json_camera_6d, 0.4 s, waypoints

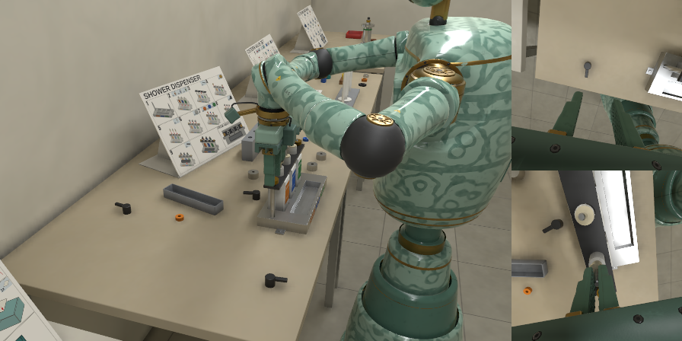R 64 -42 1290, -1 90 44, 95 14 -27, 7. L 36 9 1007, 0 89 45, 28 -43 86, 39. Base. Camera 730, 0 -89 -45
{"right": {"position": [0.064, -0.042, 1.290], "rotation": [0.306, -0.419, 0.855, 0.952, 0.142, -0.271], "gripper": 0.007}, "left": {"position": [0.036, 0.009, 1.007], "rotation": [-0.959, -0.124, 0.253, 0.282, -0.431, 0.857], "gripper": 0.039}, "base": [0.000, 0.000, 0.000]}

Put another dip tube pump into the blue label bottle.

{"right": {"position": [0.064, -0.034, 1.294], "rotation": [0.295, -0.422, 0.858, 0.955, 0.148, -0.255], "gripper": 0.000}, "left": {"position": [0.036, 0.009, 1.007], "rotation": [-0.957, -0.128, 0.260, 0.290, -0.430, 0.855], "gripper": 0.039}, "base": [0.000, 0.000, 0.000]}
